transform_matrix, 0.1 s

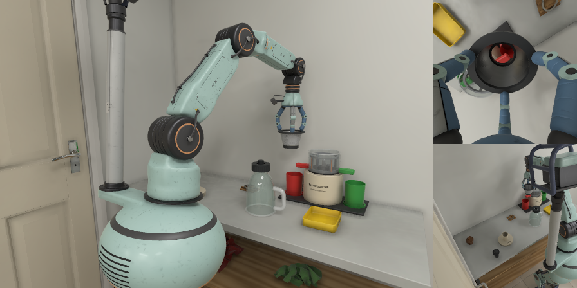R 563 -116 318, 0 1 -100, 91 42 1, 91, tips 0 -56 147, 45 26 147, -45 26 147. Base. Camera -547 -523 449, 80 58 -17, 58 -81 -2
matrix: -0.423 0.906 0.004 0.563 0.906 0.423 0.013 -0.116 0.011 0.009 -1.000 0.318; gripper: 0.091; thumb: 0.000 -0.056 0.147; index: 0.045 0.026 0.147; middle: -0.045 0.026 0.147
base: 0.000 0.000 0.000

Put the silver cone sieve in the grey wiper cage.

matrix: -0.423 0.906 0.006 0.580 0.906 0.423 0.008 -0.167 0.005 0.009 -1.000 0.321; gripper: 0.077; thumb: 0.000 -0.036 0.145; index: 0.017 0.010 0.141; middle: -0.019 0.011 0.142
